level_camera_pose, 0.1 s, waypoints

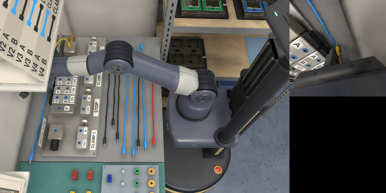R -399 1036 606, -6 97 24, -98 -10 18, 23. Base. Camera 1073, 3 88 48, 100 -4 0
R400759401494597524402490518023 B500500500

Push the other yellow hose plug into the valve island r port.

R400760402494597524402489519023
